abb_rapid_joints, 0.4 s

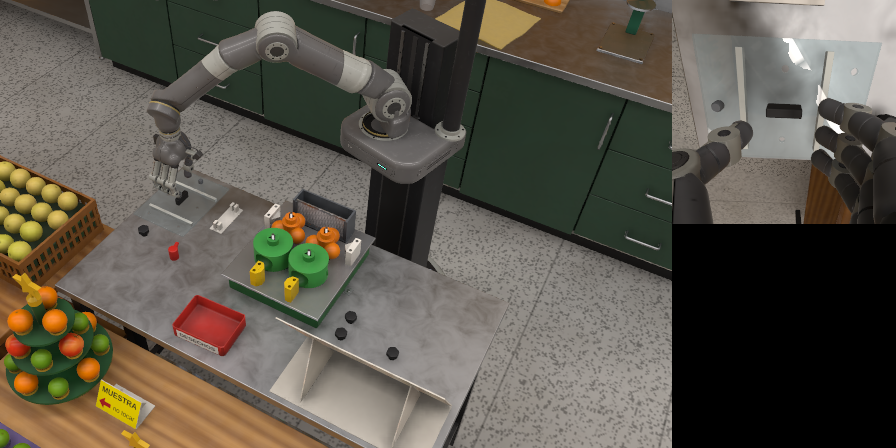R joints 29 49 -16 86 1 55 -80, 535 -401 105, -1 0 -100, 97 25 -1, 64, tips 0 -44 176, 30 42 178, 0 43 178, -30 42 178. Torso joints 810. Base. Camera 1385 1008 1572, -52 -46 -72, -69 72 4
MoveAbsJ [29.3,48.9,-15.7,86.3,1.0,55.5,-80.2], vmax, fine, tool0;
g_MoveTo 64.1;
Set_thumb [0.0,-44.5,175.9];
Set_index [30.3,42.1,177.8];
Set_middle [0.0,42.9,178.1];
Set_ring [-30.3,42.4,177.8];
Set_torso [810.3];
Set_base [0.0,0.0,0.0];

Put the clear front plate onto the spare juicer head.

MoveAbsJ [29.9,51.1,-14.7,86.6,2.9,51.3,-79.8], vmax, fine, tool0;
g_MoveTo 64.5;
Set_thumb [0.0,-44.8,175.9];
Set_index [30.3,41.9,177.8];
Set_middle [0.0,43.3,178.1];
Set_ring [-30.3,42.2,177.8];
Set_base [-0.1,0.0,0.0];
